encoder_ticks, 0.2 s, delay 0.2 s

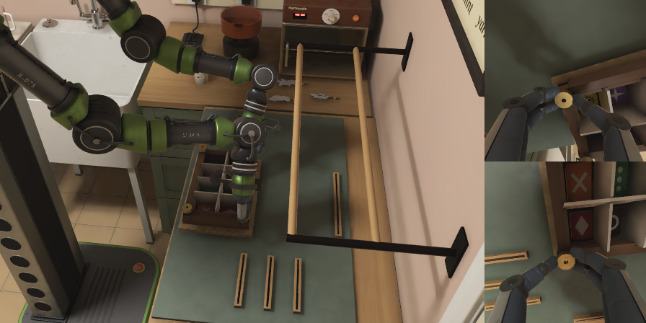R joints -17 27 58 -35 -96 -72, 599 -125 84, 1 5 -100, 2 100 5, 16, tips 0 -18 144, 12 15 146, -12 16 146. L joints -5 27 57 36 -95 72, 599 115 83, 2 4 -100, -39 -92 -5, 17, tips 0 18 144, 12 -17 146, -12 -16 146. Torso joints 839. Base. Camera 682 -976 1091, -7 72 -69, 99 11 1
1857,2351,2704,1645,961,1228,16,0,-18,144,12,15,146,-12,16,146,1988,2358,2691,2452,965,2865,17,0,18,144,12,-17,146,-12,-16,146,839,0,0,2048

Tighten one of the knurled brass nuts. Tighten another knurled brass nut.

1905,2477,2491,1920,768,1843,1,0,-7,140,12,7,143,-12,8,143,1939,2485,2475,2175,777,2255,2,0,8,140,12,-10,143,-12,-10,144,839,0,0,2048
